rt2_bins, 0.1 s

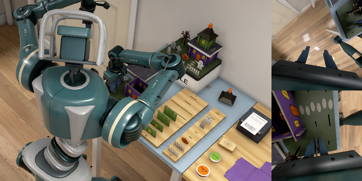R 371 69 38, 0 0 -100, -99 15 0, 16. L 470 314 198, -1 -1 -100, -82 -57 1, 48. Base. Camera -681 -666 1320, 61 36 -71, 58 -81 9

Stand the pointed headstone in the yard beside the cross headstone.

0 128 128 138 128 128 128 217 128 128 128 128 128 128 145 128 128 128
